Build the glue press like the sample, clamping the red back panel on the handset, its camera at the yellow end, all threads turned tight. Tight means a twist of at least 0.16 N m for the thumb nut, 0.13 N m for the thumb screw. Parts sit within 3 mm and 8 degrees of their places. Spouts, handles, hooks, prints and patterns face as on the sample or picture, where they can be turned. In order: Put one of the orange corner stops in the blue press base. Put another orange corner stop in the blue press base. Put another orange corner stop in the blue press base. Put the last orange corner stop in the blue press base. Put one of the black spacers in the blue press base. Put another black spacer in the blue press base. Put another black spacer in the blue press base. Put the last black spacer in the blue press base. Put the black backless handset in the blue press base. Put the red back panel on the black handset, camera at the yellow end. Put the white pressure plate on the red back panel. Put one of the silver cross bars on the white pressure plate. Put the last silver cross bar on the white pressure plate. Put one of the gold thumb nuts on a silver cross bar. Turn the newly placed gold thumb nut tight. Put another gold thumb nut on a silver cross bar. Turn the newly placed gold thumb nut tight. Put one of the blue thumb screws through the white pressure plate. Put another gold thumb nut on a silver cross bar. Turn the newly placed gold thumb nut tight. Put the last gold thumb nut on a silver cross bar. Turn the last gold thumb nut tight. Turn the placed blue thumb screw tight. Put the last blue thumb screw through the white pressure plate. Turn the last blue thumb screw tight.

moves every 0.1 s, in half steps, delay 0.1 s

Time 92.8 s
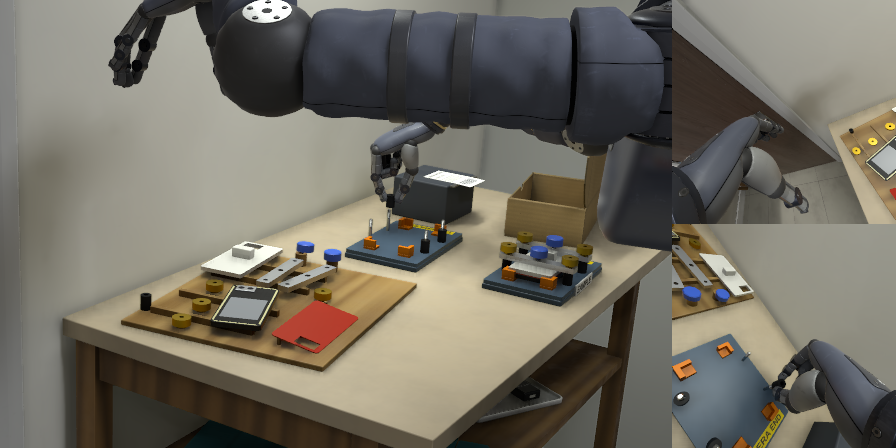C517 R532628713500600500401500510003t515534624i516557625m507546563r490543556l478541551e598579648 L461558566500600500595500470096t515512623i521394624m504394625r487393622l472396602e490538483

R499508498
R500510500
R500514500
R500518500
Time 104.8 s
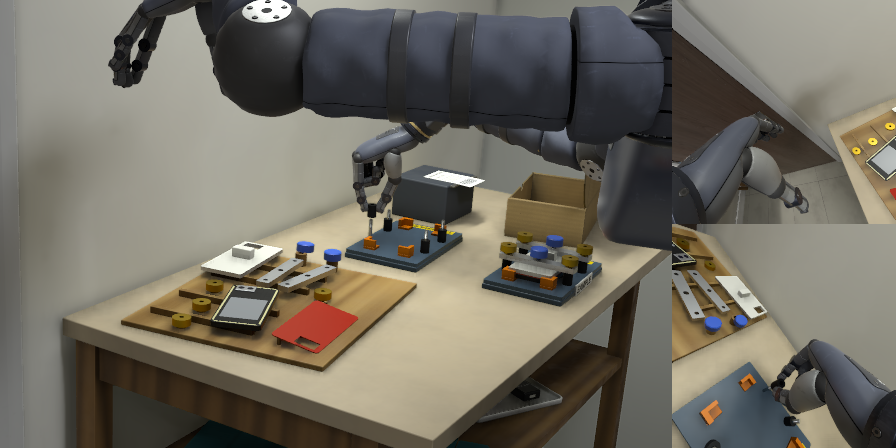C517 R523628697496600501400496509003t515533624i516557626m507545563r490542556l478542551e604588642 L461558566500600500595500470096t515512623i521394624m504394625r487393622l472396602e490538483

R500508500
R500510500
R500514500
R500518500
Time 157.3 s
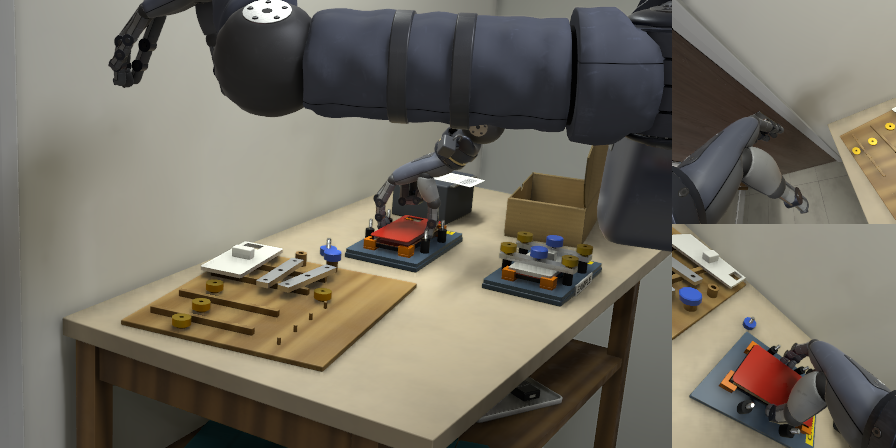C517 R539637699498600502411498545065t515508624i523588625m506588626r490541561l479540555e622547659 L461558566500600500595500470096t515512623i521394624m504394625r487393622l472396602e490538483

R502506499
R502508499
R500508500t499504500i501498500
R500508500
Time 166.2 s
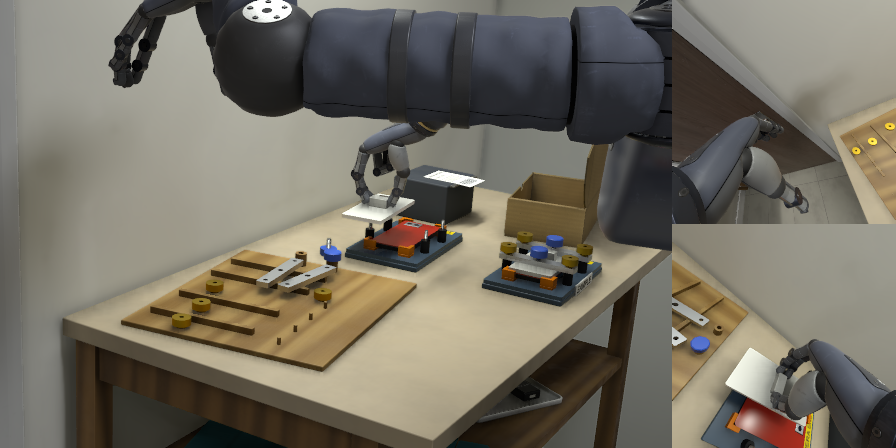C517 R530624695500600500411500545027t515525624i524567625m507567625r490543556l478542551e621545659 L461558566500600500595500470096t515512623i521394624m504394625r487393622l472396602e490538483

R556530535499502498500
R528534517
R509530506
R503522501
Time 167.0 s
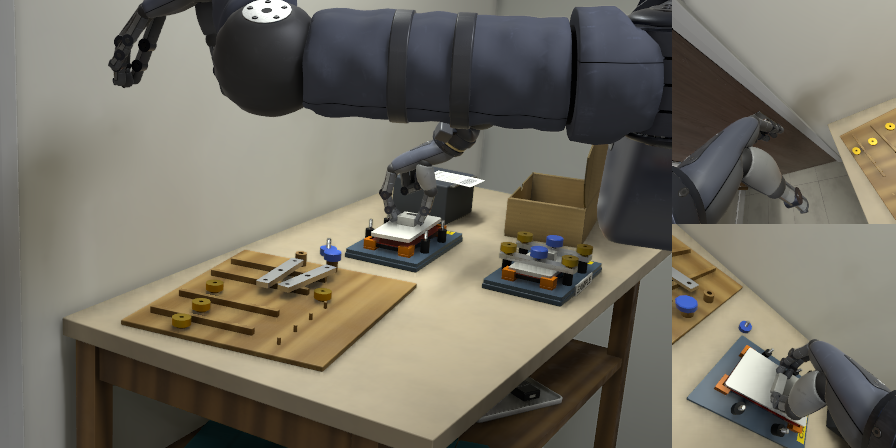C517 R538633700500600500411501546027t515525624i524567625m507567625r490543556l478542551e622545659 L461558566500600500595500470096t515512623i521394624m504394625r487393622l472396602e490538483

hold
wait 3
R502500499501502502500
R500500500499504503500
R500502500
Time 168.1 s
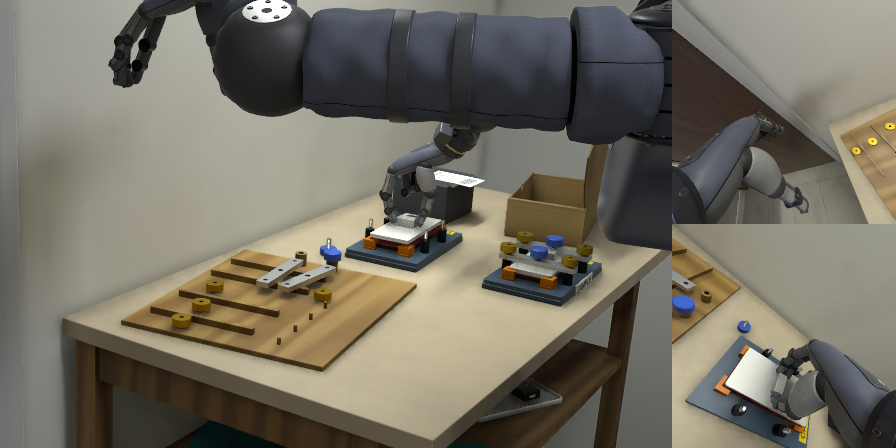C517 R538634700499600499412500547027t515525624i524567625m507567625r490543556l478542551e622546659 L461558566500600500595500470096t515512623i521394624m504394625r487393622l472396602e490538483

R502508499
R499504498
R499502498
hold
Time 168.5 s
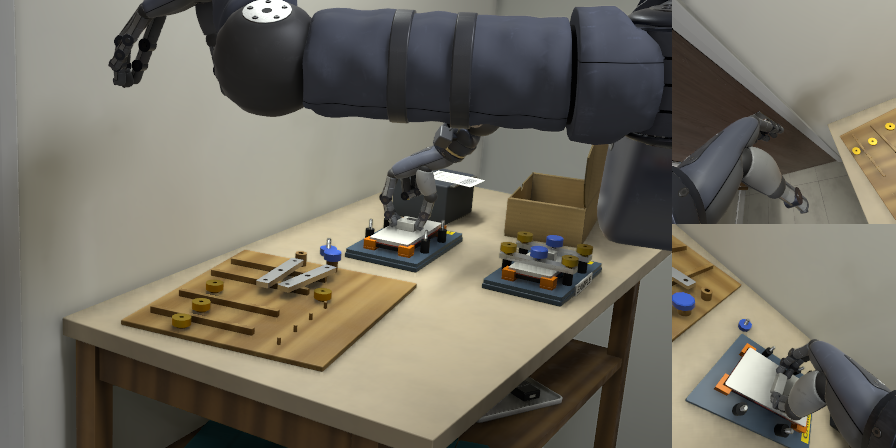C517 R538635700499600499412500547027t515525624i524567625m507567625r490543556l478542551e622547659 L461558566500600500595500470096t515512623i521394624m504394625r487393622l472396602e490538483

R500500500
Rt503516497m499492498
Rt501508499i500496499m499496499
Rt500500499i500499500m501500500
Rt500499500i500502500m501502500
Rt500498500i500503500m500503500
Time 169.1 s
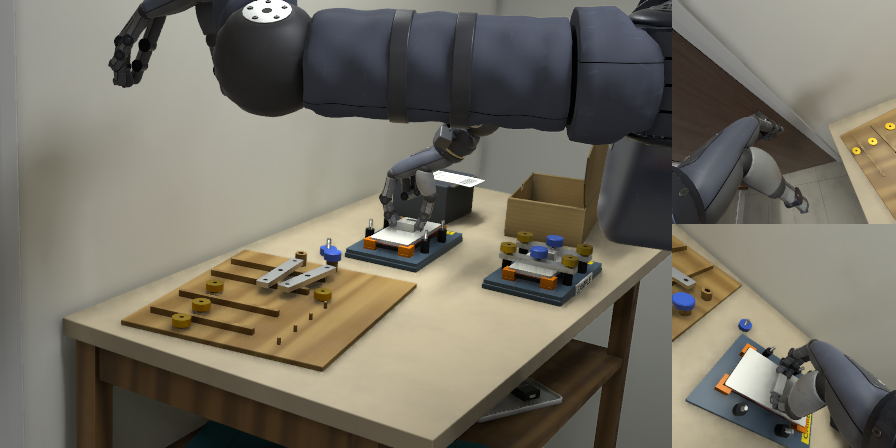C517 R538635700499600499412500547030t515523624i524568625m507568625r490543556l478542551e622547659 L461558566500600500595500470096t515512623i521394624m504394625r487393622l472396602e490538483

Rt500497500i500504500m500504500
Rt500494500i500508500m500507500r500499502l500499501
Rt500495500m500506500r501496503l500500503
Rr500499505l500499504
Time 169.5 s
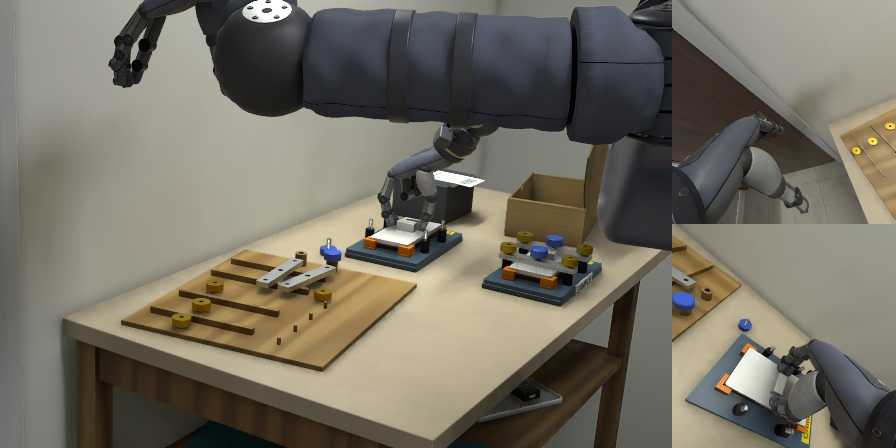C517 R538635700499600499412500547042t515518624i524575625m507575625r490542557l478541552e622547659 L461558566500600500595500470096t515512623i521394624m504394625r487393622l472396602e490538483

Rr500499504l501497504
Rr500500506l501498505
R494486494
R484462482r500500504
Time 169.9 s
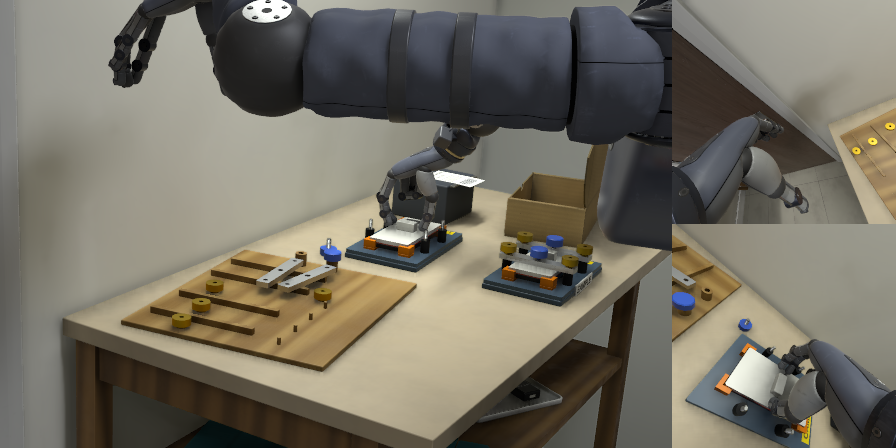C517 R538634699499600499412500547044t515517624i524577625m507576625r490540564l478539558e622546659 L461558567500600500595500470096t515512623i521394624m504394625r487393622l472396602e490538483

R466452463500498500500l500500501
R445464441501496502500
R427480426501496502500
R420490421501496502500l501500501
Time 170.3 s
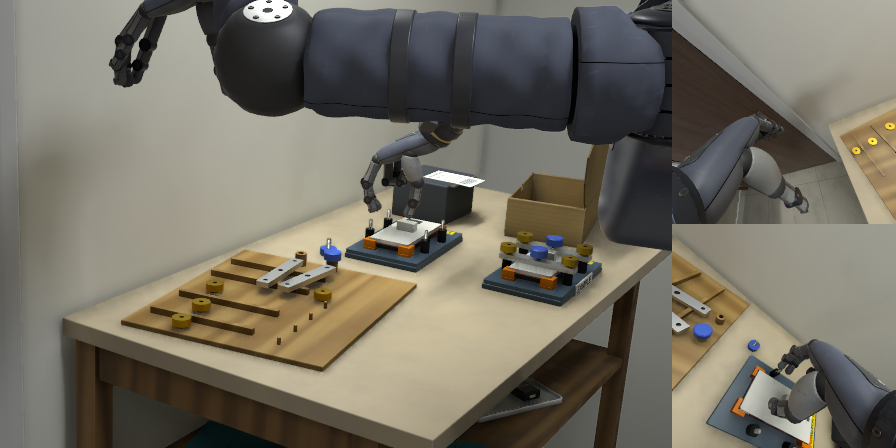C517 R527627688498600500411499545045t515517624i524577625m507576625r490540566l478539559e620547659 L461558566500600500595500470096t515512623i521394624m504394625r487393622l472396602e490538483

R421496420501496502500
R421498420501496502500
R423500419501494502500e446542495
R423502419501494502500
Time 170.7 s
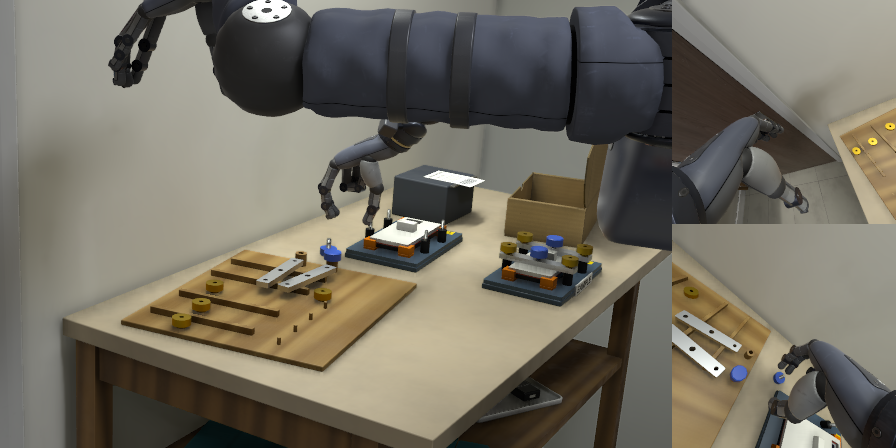C517 R510626670497600501409497542045t515517624i524577625m507576625r490540566l479539560e610556658 L461558566500600500595500470096t515512623i521394624m504394625r487393622l472396602e490538483

R425508422501496502500
R427514426501496502500
R442520440
R463524462501498502500
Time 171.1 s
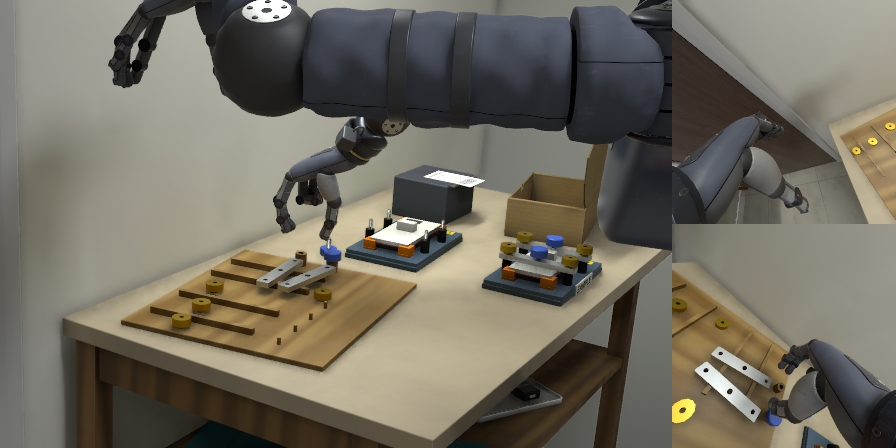C517 R494629655497600501408496540045t515517624i524577625m507576625r490540566l479539560e598566655 L460559566500600500595500470096t515512623i521394624m504394625r487393622l472396602e490538483

R481524479
R491518489
R494510494
R498504497500498500500
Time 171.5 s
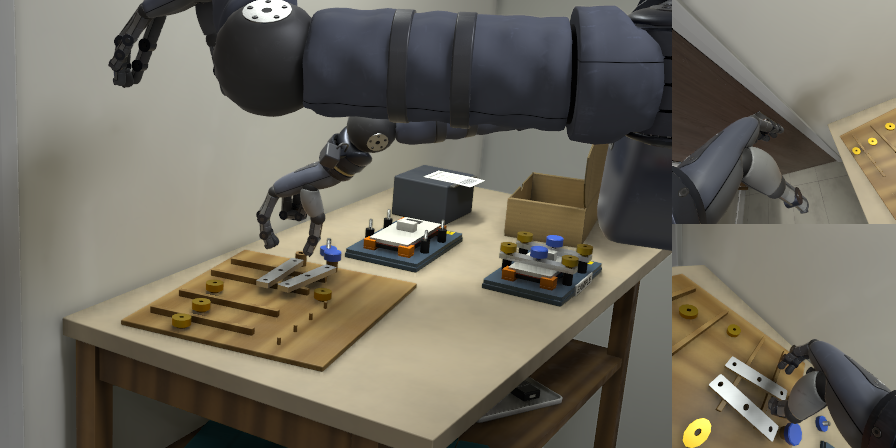C517 R491633652496600502408496539045t515517624i524577625m507576625r490540566l479539560e594569653 L461558566500600500595500470096t515512623i521394624m504394625r487393622l472396602e490538483

hold
hold
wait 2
Rt500505500i500495500m500495500
hold
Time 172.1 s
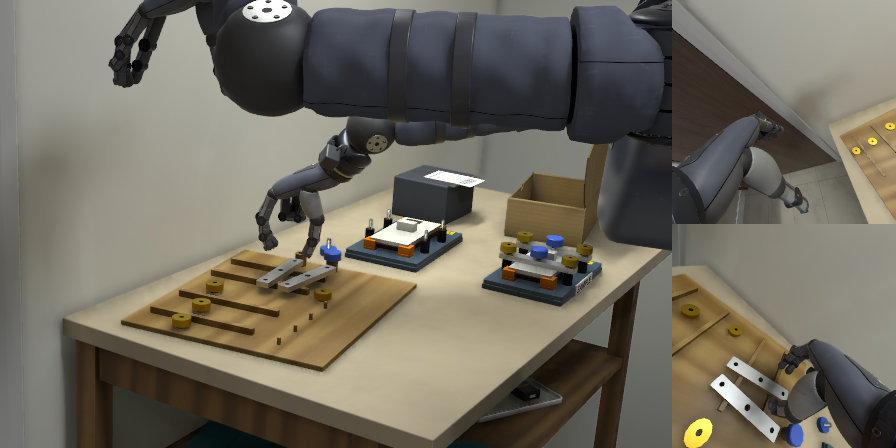C517 R491633652496600502408496539043t515518624i524576625m507575625r490540566l479539560e594569653 L461558566500600500595500470096t515512623i521394624m504394625r487393622l472396602e490538483

Ri500495500m500495500
Rt500504500i500495500m500496500
hold
Rt500499500i500499500m500499500
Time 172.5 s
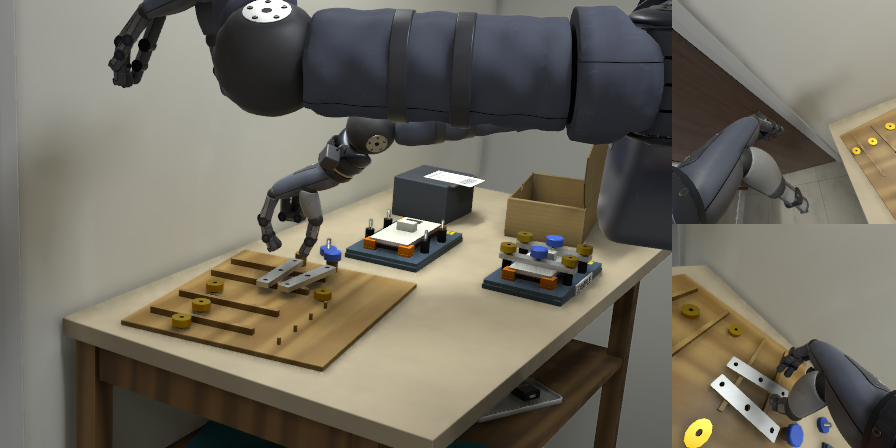C517 R491633652496600502408496539031t515523624i524569625m507569625r490540566l479539560e594569653 L461558566500600500595500470096t515512623i521394624m504394625r487393622l472396602e490538483

Rt500504499i500498499m499497499r500500499l500500499
Rt500502500i500499500m500499500r500499500l500500499
R500504500t500505499i500497499m500498499r500500499
R500510500t501510498i499495499m500495499r500500497l500501498
R500518500t500500501i500501500m500501500r500500501l500500501
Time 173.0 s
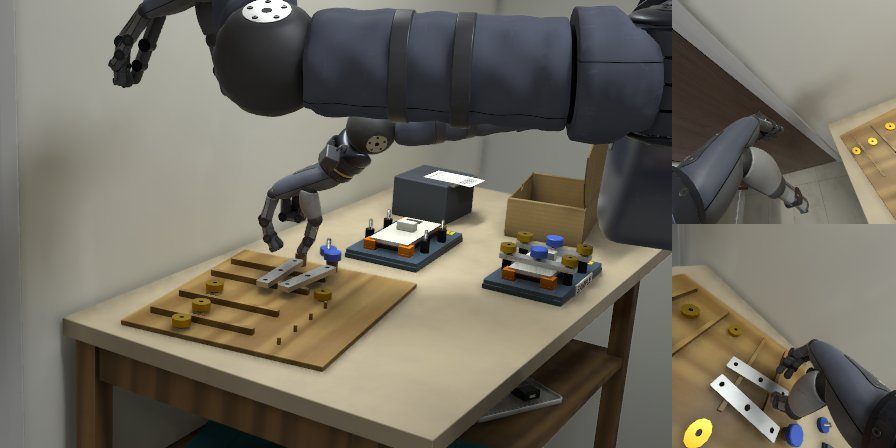C517 R491634652496600502408496539025t515527624i524566625m507567625r490540565l479539559e594570652 L461558566500600500595500470096t515512623i521394624m504394625r487393622l472396602e490538483

R498522501i500503501
R500522500r500500502
R500520500
R500516500
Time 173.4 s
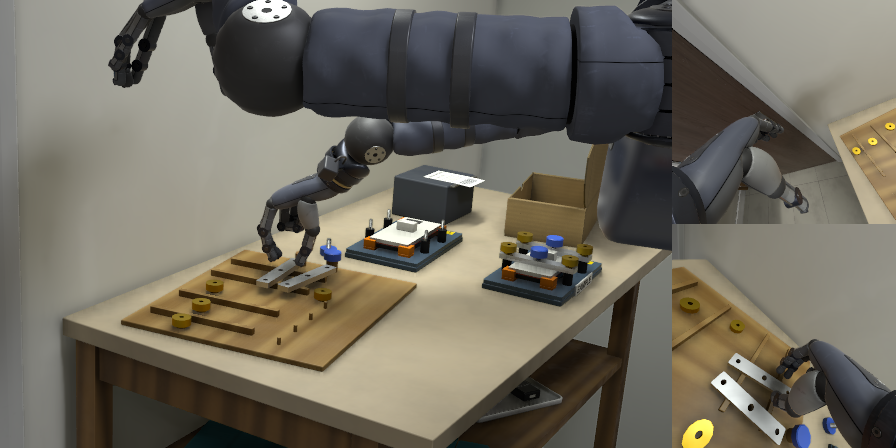C517 R491638652496600502408496539027t515526625i524568625m507568625r490540566l479539560e594572651 L461559566500600500595500470096t515512623i521394624m504394625r487393622l472396602e490538483

R500512500
hold
R502508499
Rt500499499
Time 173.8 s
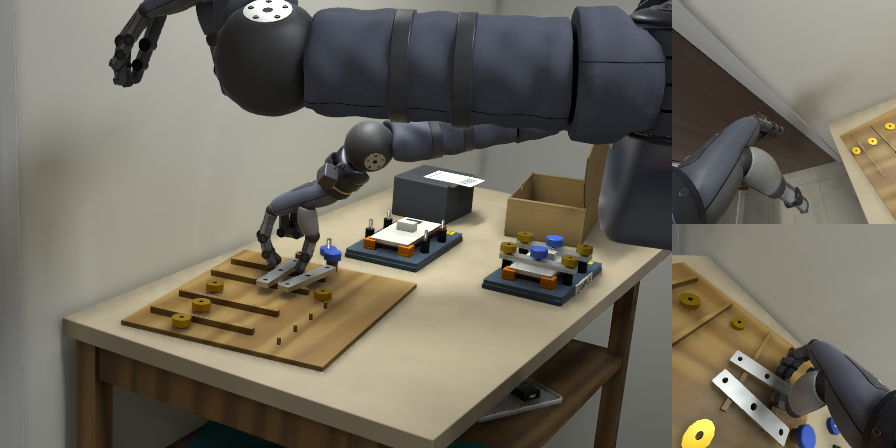C517 R491640652496600502408496539027t515526625i524568625m507568625r490540566l479539560e593572651 L461558566500600500595500470096t515512623i521394624m504394625r487393622l472396602e490538483

hold
hold
Rt501503500i500495500m500496500
hold
Ri500495500m500496500
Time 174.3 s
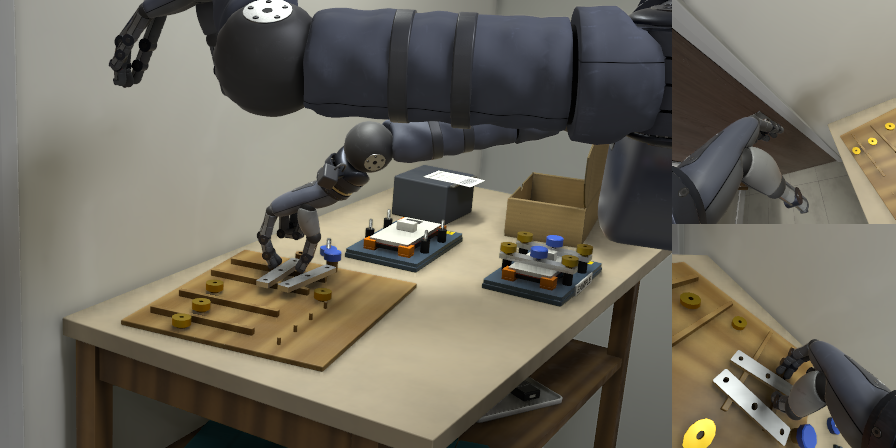C517 R491640652496600502408496539024t514526624i524565625m507565625r490540566l479539560e593572651 L461558566500600500595500470096t515512623i521394624m504394625r487393622l472396602e490538483

Rt501503501i500495500m500496501
Rt501503500i500495500m500496500
Rt501504500i500495500m500495500
Rt501501500i500499500m500495500
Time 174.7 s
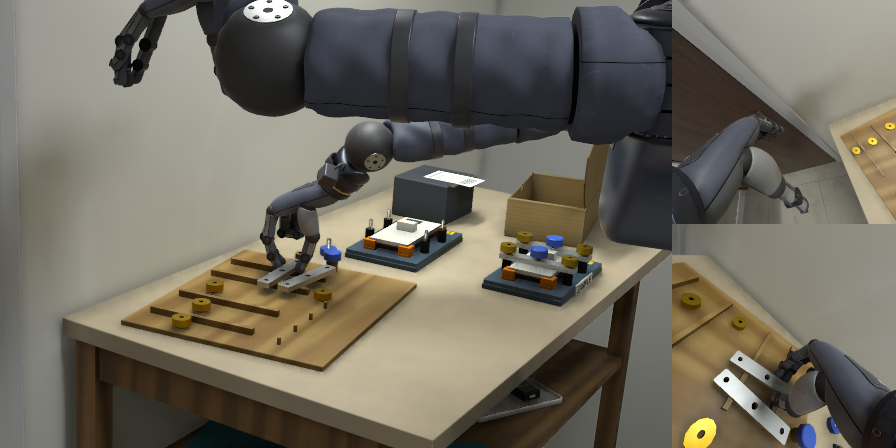C517 R491640652496600502408496539018t514527624i524560626m507561625r490540566l479539560e593572651 L461558566500600500595500470096t515512623i521394624m504394625r487393622l472396602e490538483

Rm500495500
Rt501507499i499496499m500498499
Rt502520495i498490497m499493496r500500497l500500498
Rt504531489i497485495m499489494l501500497
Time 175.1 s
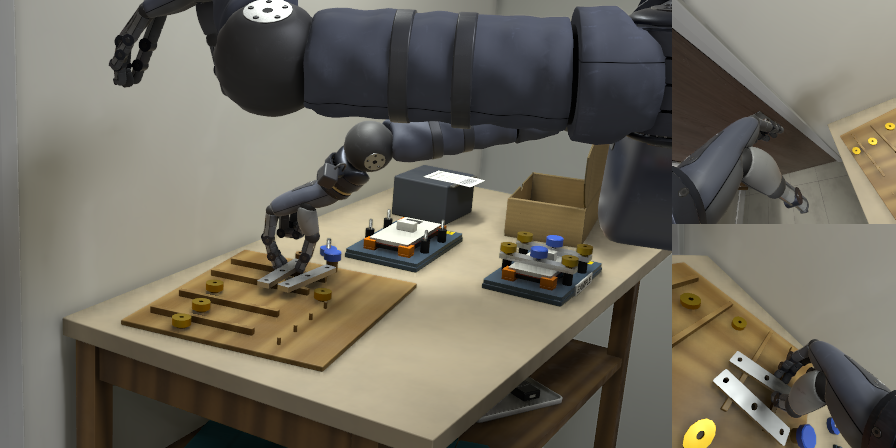C517 R491640652496600502408496539016t514527625i523558626m506558625r490540566l478539559e593572651 L461558566500600500595500470096t515512623i521394624m504394625r487393622l472396602e490538483

Rt504533487i497485494m499487493r500500497
Rt504533487i498484494m499486493r500500497l501501497
Rt504532487r500500497
R501506502r500500497l500500498
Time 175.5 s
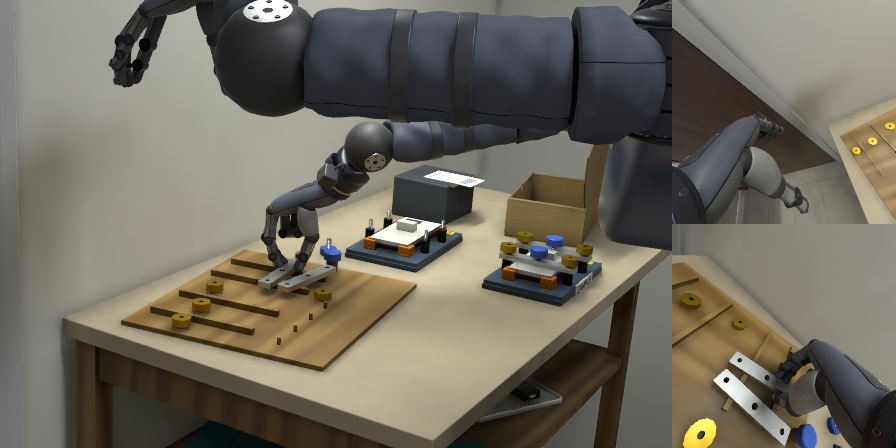C517 R491640652496600502408496539014t514529624i525558626m506558625r490540561l479540555e593572651 L461558566500600500595500470096t515512623i521394624m504394625r487393622l472396602e490538483

Ri496484493r500500497l500500498
hold
R501492502500502500500r500501497l500501498
R502464503500504500500
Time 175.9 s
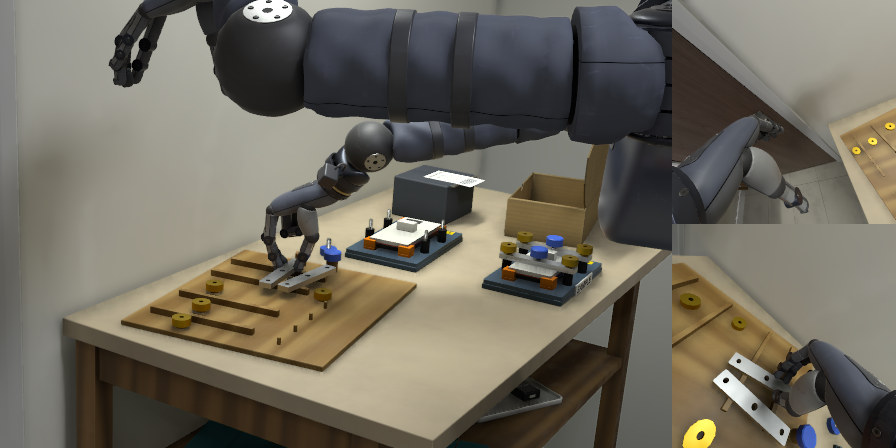C517 R491638652496600502408495539005t514535623i523553624m506556624r490540558l479540553e594572651 L461558566500600500595500470096t515512623i521394624m504394625r487393622l472396602e490538483

R510446508499514498500t504525489l500501498
R518440517500526500500e514474515
R528450525500534500500i499496498r499501499l500501499e516476513
R536460534500536500500
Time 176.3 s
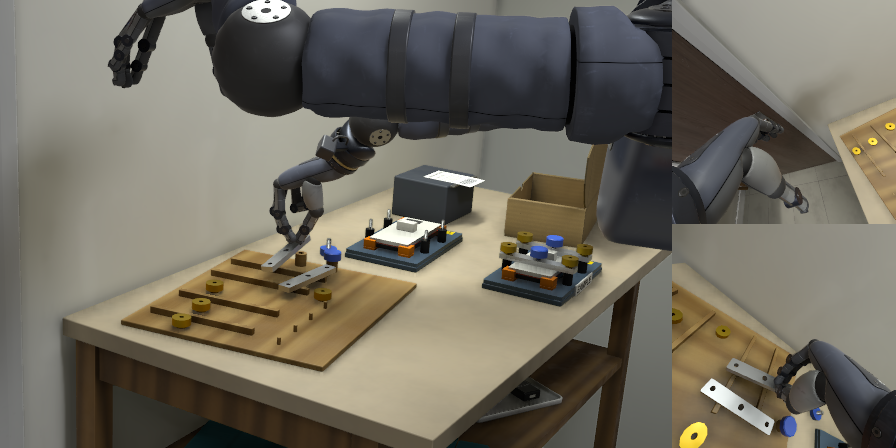C517 R495627655496600502416496554000t514539622i522547621m506560626r490541557l478541551e597567654 L461558566500600500595500470096t515512623i521394624m504394625r487393622l472396602e490538483

R542472539500536500500
R545484543500536500500i499495498r500502499
R547490543500536500500
R547492543500536500500
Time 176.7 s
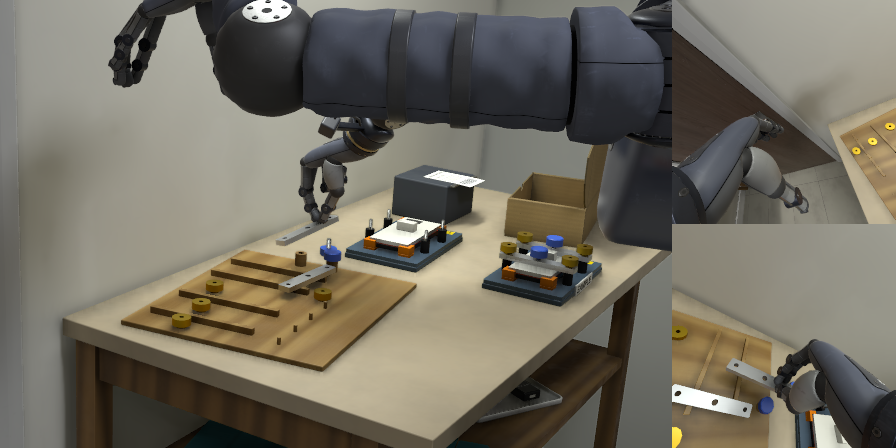C517 R505623664496600503434495575000t514539622i522547622m506560626r490543556l478542551e603564656 L461558567500600500595500470096t515512623i521394624m504394625r487393622l472396602e490538483

R547494543500538500500
R546498541500538500500
R547500543500536500500
R547500543500536500500
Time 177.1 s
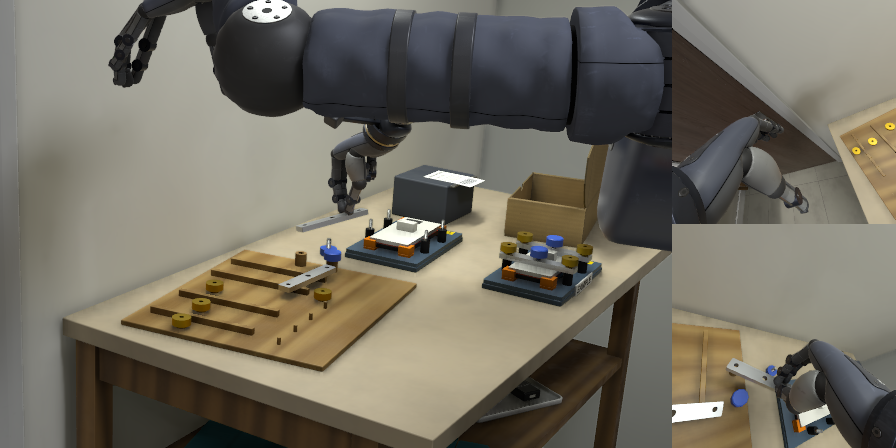C517 R515623674497600504457495590000t514539622i522547622m506560626r490543556l478542551e607562657 L461558566500600500595500470096t515512623i521394624m504394625r487393622l472396602e490538483

R548498545500536500500
R547500543500536500500
R547500543500536500500
R546500544500536500500
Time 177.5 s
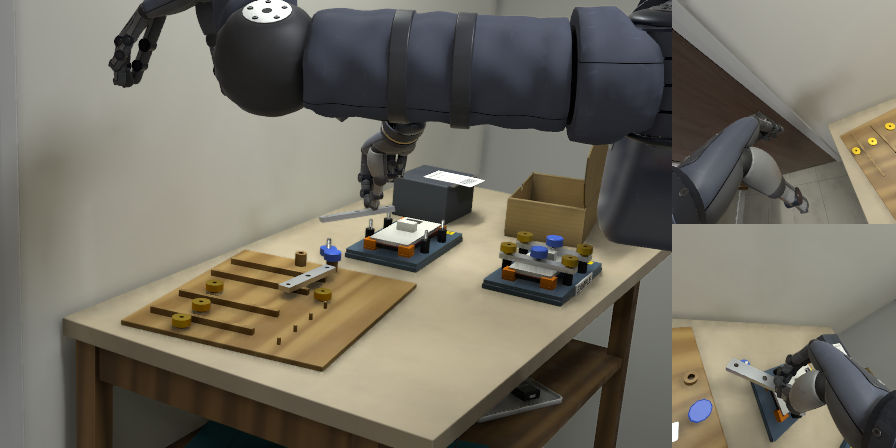C517 R525622684498600504484495599000t514539622i522547622m506560626r490543556l478542551e611559657 L461558566500600500595500470096t515512623i521394624m504394625r487393622l472396602e490538483

R547502543500536500500e505486504
R547502543500536500500
R547500543500536500500
R547504543500536500500
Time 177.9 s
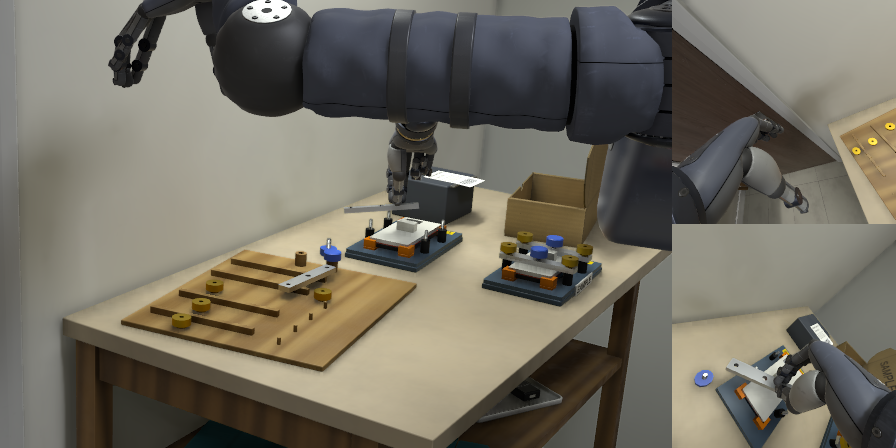C517 R536623693498600505511496599000t514539622i522547622m506560626r490543556l478542551e612557658 L461558566500600500595500470096t515512623i521394624m504394625r487393622l472396602e490538483

R547508543500536500500
R545512543500536500500
R537518535500532500500
R528522525500526500500
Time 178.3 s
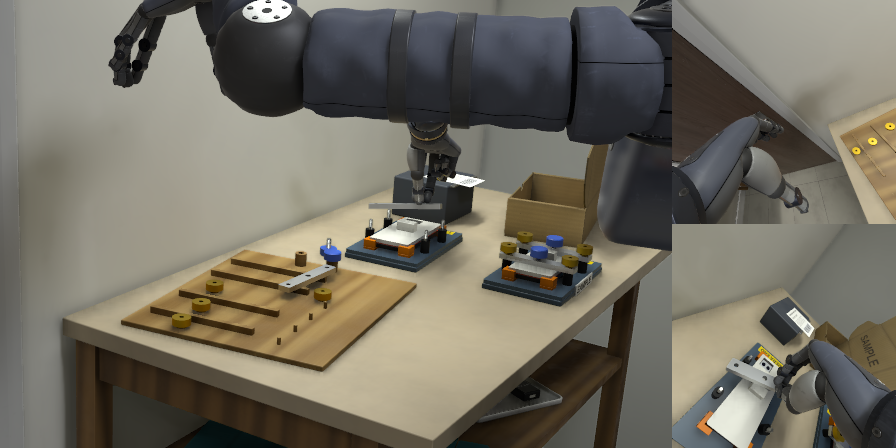C517 R545626702499600505537496593000t514539622i522547622m506560626r490543556l478542551e613558658 L461558566500600500595500470096t515512623i521394624m504394625r487393622l472396602e490538483

R517522515502518499500
R511516510502510499500
R506510506500506500500
R504504502
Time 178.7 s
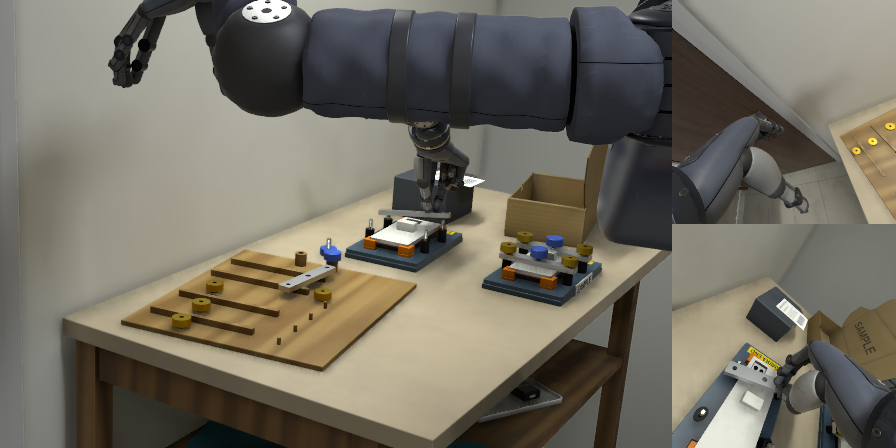C517 R548629705500600505545496589000t513539622i522546622m507560626r490543556l478542551e611560657 L460559566500600500595500470096t515512623i521394624m504394625r487393622l472396602e490538483

hold
hold
hold
hold
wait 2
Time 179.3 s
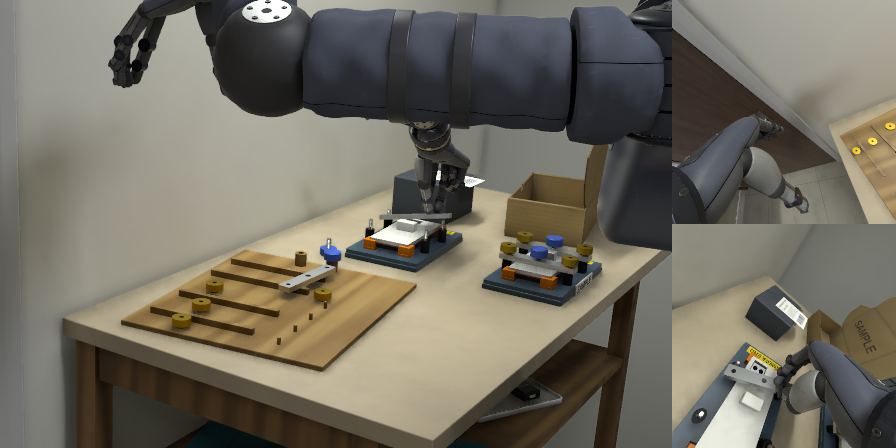C517 R548630705500600505546496589000t513539622i522546622m507560626r490543556l478542551e611560657 L461558566500600500595500470096t515512623i521394624m504394625r487393622l472396602e490538483

R500470500500490500500t504518492i499498499m499486492r500500501
R499438503500478500500t503506498i501507502m499495496r500500503l501499503
R504418514499472498500t501492502i501517503m500505498r500499505l501498507
R506418527497468499500t501486503i502518503m500508500r500498505l500498505
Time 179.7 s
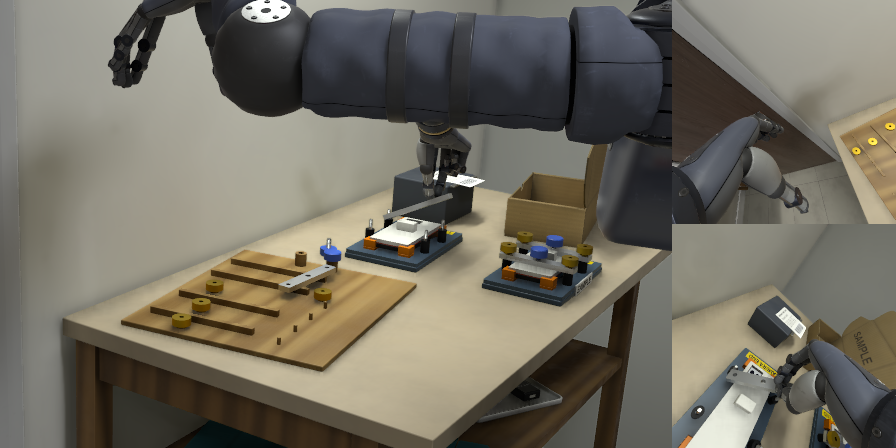C517 R548619706500600504533496594002t515540622i523554624m506559624r490543559l479540554e616553659 L461559567500600500595500470096t515512623i521394624m504394625r487393622l472396602e490538483

R508430552496464501500t500485503i501514502m500510501
R512450573497464499500t500492501r500500502l500500502
R513472589497464499500i500503500r500500502
R514488594497464499500r500500502
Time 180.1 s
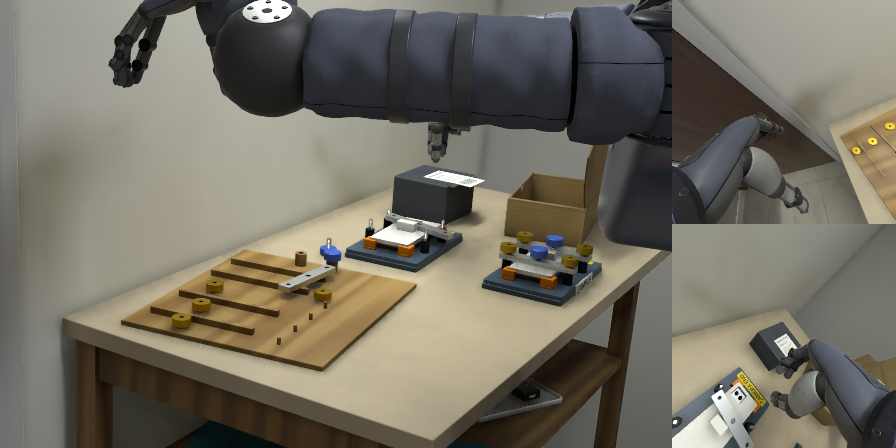C517 R551607721500600502507498600027t515526624i524568625m506569625r490542563l478539558e621545659 L461558566500600500595500470096t515512623i521394624m504394625r487393622l472396602e490538483

R514498591498466501500r500500502l501500501
R513500585500468500500r500500502
R510500567500476500500
R508502545500484500500r500499501l500500501
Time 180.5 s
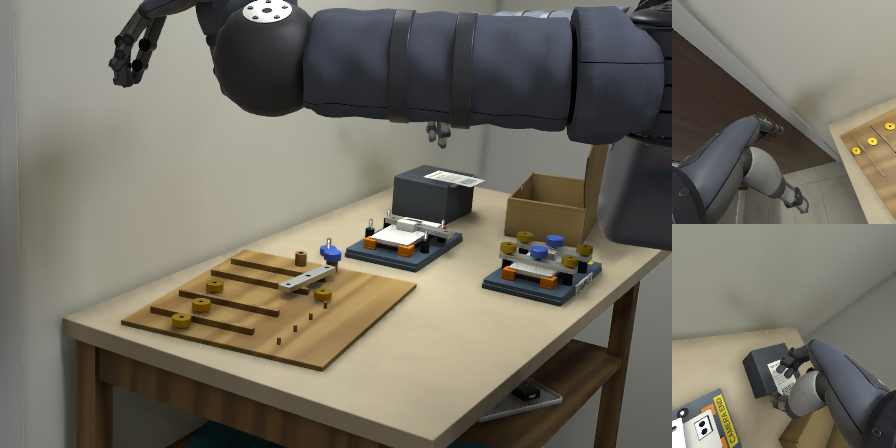C517 R553607739500600500484500599028t515525624i524568625m506569625r490541565l479539559e617548659 L461558567500600500595500470096t515512623i521394624m504394625r487393622l472396602e490538483

R503502527502490499500r500499501
R502500518502494499500
R501500509500496500500
R501500502
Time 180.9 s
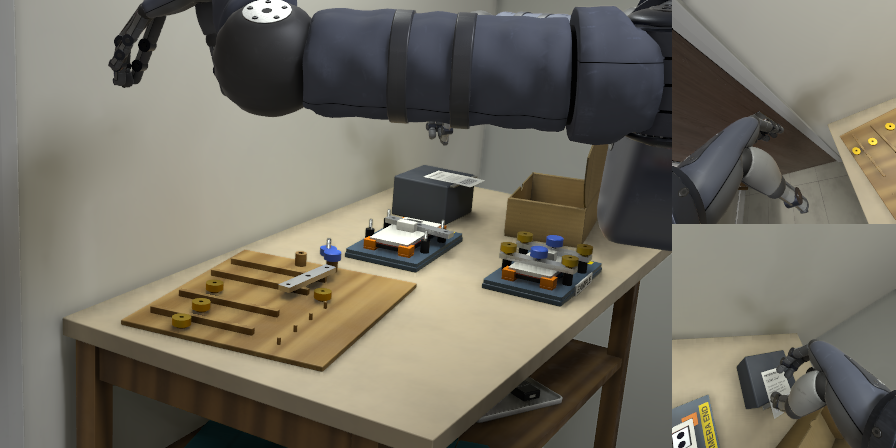C517 R554607743500600500478500598028t515525624i524568625m506569625r490540566l479539560e613551659 L461559566500600500595500470096t515512623i521394624m504394625r487393622l472396602e490538483

hold
hold
hold
R497484481500508500500t500503500i500499500m500499500
R493470459500516500500t500507498i499497499m500497499r500500498l500500498
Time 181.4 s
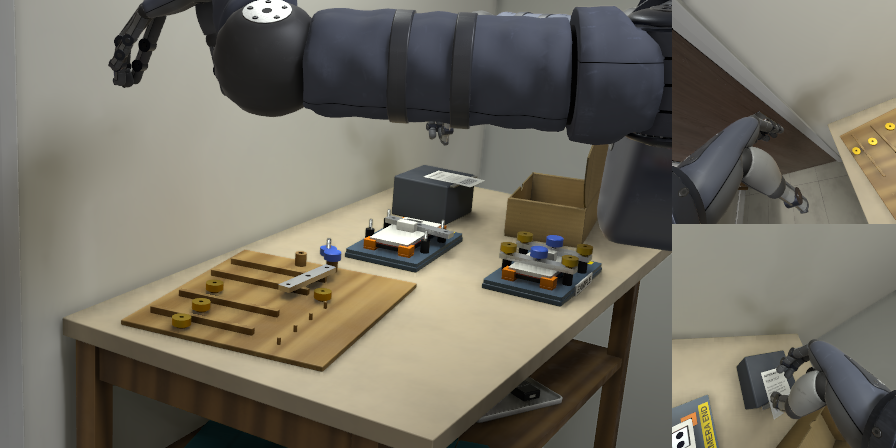C517 R554607743500600500479500598028t515525624i524568625m506569625r490540566l479539560e615549659 L461559566500600500595500470096t515512623i521394624m504394625r487393622l472396602e490538483

R491472434502524499500t500500501i500499500m500499500r500500501l501500500
R486486416502530499500t500498500r500500501
R483496408500534500500t500496501i500501501r500500501l500500501
R483502408500536500500
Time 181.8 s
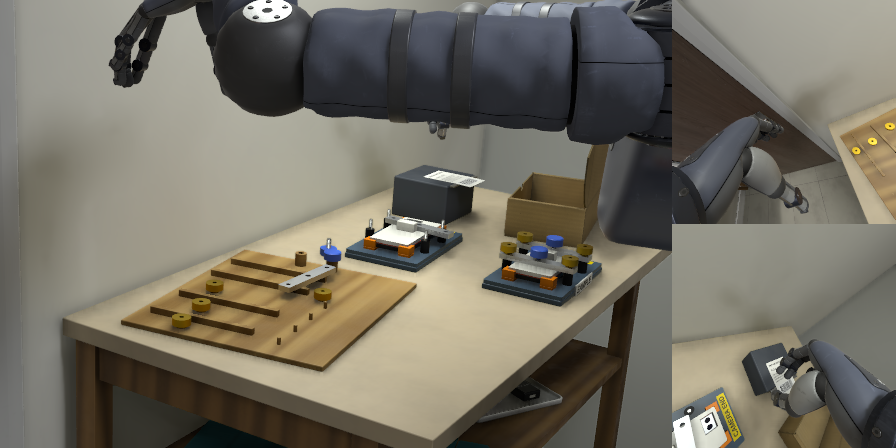C517 R551602728500600501498499600025t515527624i524567625m506567625r490540566l479539560e621544659 L461558566500600500595500470096t515512623i521394624m504394625r487393622l472396602e490538483

R484514410500536500500
R485530414500536500500e479520501
R485550426499536498500
R487564439499536498500
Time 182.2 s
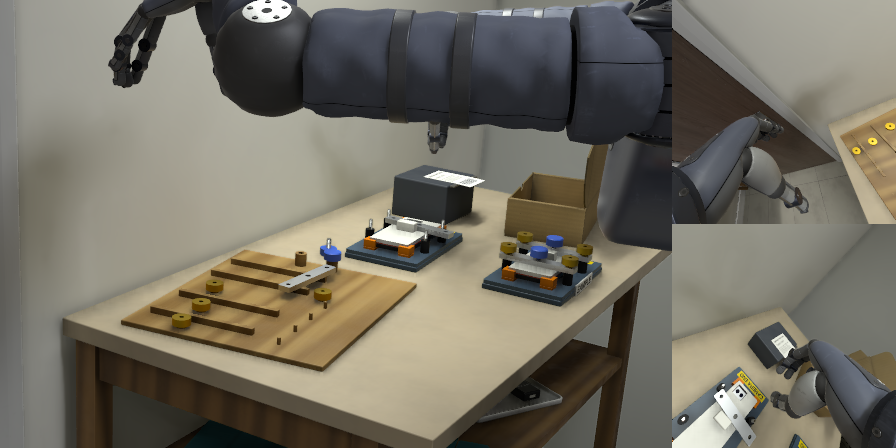C517 R548606709500600502525498597027t515526624i523567626m506567625r490540566l478539560e618548659 L461558566500600500595500470096t515512623i521394624m504394625r487393622l472396602e490538483

R490578456500534500500
R495580474500532500500
R498566487500524500500
R498544494500514500500
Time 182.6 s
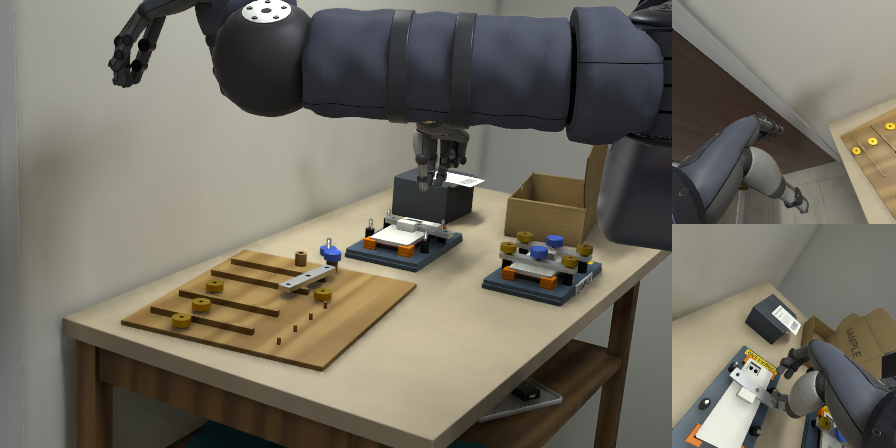C517 R546623701501600502548498588027t515526624i523567626m506567625r490540566l478539560e610559657 L460559567500600500595500470096t515512623i521394624m504394625r487393622l472396602e490538483

R501528497500508500500
R501518497500506500500
R500508500
R500502500
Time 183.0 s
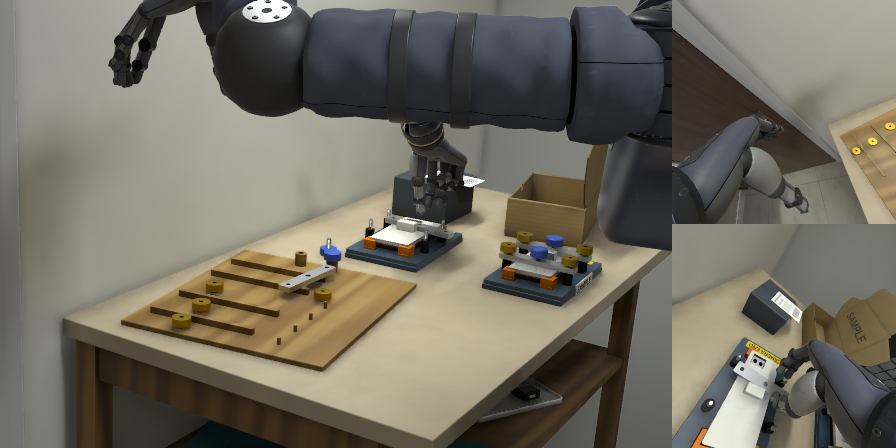C517 R546628700501600502553497585027t515526624i523567626m506567625r490540566l478539560e608562657 L461558566500600500595500470096t515512623i521394624m504394625r487393622l472396602e490538483

hold
hold
hold
R500506500
R500512500
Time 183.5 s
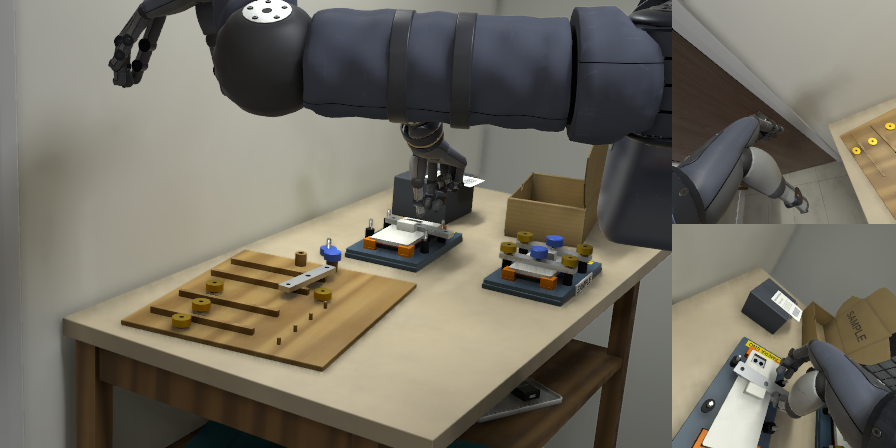C517 R546629700501600502553497585027t515526624i523567626m506567625r490540566l478539560e608562656 L461558566500600500595500470096t515512623i521394624m504394625r487393622l472396602e490538483

R500516500
R500516500
R500516500
R500516500
